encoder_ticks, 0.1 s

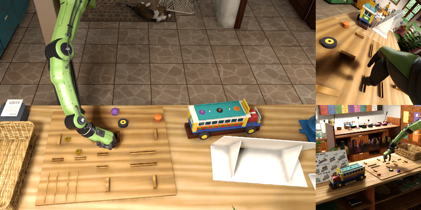R joints -50 63 43 41 75, 112 -671 62, 3 6 -100, 97 -23 1, 24, tips 15 20 124, 15 74 125, 6 44 74, -10 40 66. Torso joints 882. Base. Camera 140 -1504 1172, 16 68 -72, 98 -19 4
1480,2762,2538,2519,2905,24,15,20,124,15,74,125,6,44,74,-10,40,66,882,0,0,2048

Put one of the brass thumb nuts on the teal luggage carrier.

1464,2740,2443,2661,2857,24,15,20,124,16,74,125,6,44,74,-10,40,67,882,0,0,2048
